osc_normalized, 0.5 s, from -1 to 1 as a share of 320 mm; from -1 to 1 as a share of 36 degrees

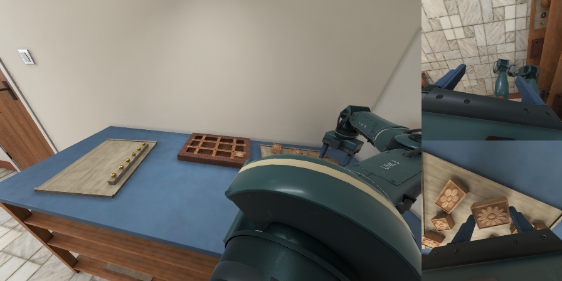R -86 -777 78, 0 1 -100, -82 57 0, 74. L 300 280 148, 1 1 -100, 0 -100 -1, 110. Base. Head -57 30. Camera 78 -76 468, 47 -73 -50, -84 -54 0

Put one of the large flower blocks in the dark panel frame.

[0.281, 0.051, 0.054, -0.005, 0.001, 0.294, -0.18, 0.000, 0.000, 0.000, 0.000, 0.000, 0.000, -1.00, 0.000, 0.000, 0.000, 0.000, 0.000]
